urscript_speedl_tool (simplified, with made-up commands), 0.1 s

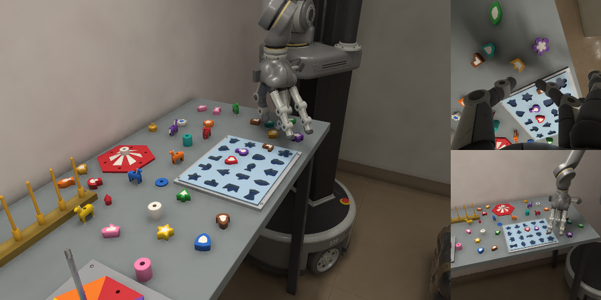R 124 408 900, 0 100 0, 49 0 -87, 38, tips 0 -32 176, 30 120 161, 0 29 178, -30 120 161. Base. Camera 1278, -1 49 87, 100 2 0

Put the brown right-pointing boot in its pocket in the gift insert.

speedl(in_tool([0.031, -0.188, -0.006, -0.02, -0.04, 1.47]), a=5)
rq_move(191)
set_thumb([0.000, 0.000, 0.000])
set_index([0.000, 0.000, 0.000])
set_middle([0.000, 0.000, 0.000])
set_ring([0.000, 0.000, 0.000])
set_base([0.000, 0.000, 0.00])
